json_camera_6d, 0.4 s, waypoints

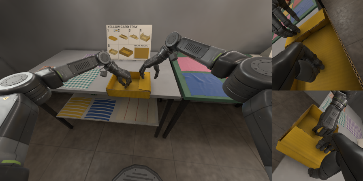R 82 -84 563, 2 71 71, -100 -6 8, 58, tips 15 11 124, 21 83 125, 4 85 125, -12 84 122, -28 85 109. L -69 -29 610, 3 69 72, -100 8 -3, 0, tips 13 -49 117, 23 -43 123, 2 -48 123, -12 -51 121, -28 -53 109. Base. Head 6 36. Camera 1267, -2 -70 -71
{"right": {"position": [0.082, -0.084, 0.563], "rotation": [-0.096, 0.705, -0.703, -0.995, -0.056, 0.080], "gripper": 0.058, "thumb": [0.015, 0.011, 0.124], "index": [0.021, 0.083, 0.125], "middle": [0.004, 0.085, 0.125], "ring": [-0.012, 0.084, 0.122], "little": [-0.028, 0.085, 0.109]}, "left": {"position": [-0.069, -0.029, 0.610], "rotation": [0.078, 0.716, -0.694, -0.997, 0.076, -0.033], "gripper": 0.000, "thumb": [0.013, -0.049, 0.117], "index": [0.023, -0.043, 0.123], "middle": [0.002, -0.048, 0.123], "ring": [-0.012, -0.051, 0.121], "little": [-0.028, -0.053, 0.109]}, "base": [0.000, 0.000, 0.000], "head": [0.106, 0.627]}

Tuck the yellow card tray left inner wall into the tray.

{"right": {"position": [0.083, -0.083, 0.565], "rotation": [-0.104, 0.702, -0.705, -0.994, -0.057, 0.090], "gripper": 0.057, "thumb": [0.015, 0.010, 0.124], "index": [0.021, 0.083, 0.125], "middle": [0.003, 0.082, 0.125], "ring": [-0.012, 0.083, 0.122], "little": [-0.028, 0.086, 0.109]}, "left": {"position": [-0.071, -0.017, 0.619], "rotation": [0.077, 0.704, -0.706, -0.997, 0.066, -0.044], "gripper": 0.000, "thumb": [0.008, -0.042, 0.120], "index": [0.028, -0.051, 0.125], "middle": [0.001, -0.054, 0.127], "ring": [-0.012, -0.051, 0.121], "little": [-0.028, -0.053, 0.109]}, "base": [0.000, 0.000, 0.000], "head": [0.107, 0.627]}
